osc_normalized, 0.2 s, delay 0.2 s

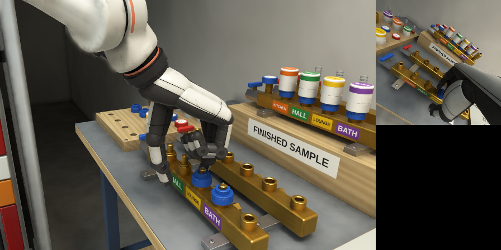R 487 -292 934, -1 0 -100, 98 -19 -1, 31, tips 22 30 176, 22 104 178, 9 62 105, -14 57 94, -30 55 85. Base. Camera 153 -672 1202, 62 70 -34, 75 -66 2

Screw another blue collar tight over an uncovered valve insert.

[0.041, -0.018, 0.001, 0.000, 0.000, 0.000, 0.88, 0.006, 0.106, -0.019, 0.009, -0.106, -0.023, 0.003, -0.002, -0.031, 0.001, -0.003, -0.026, -0.003, 0.000, -0.026, 0.000, 0.000, 0.000]
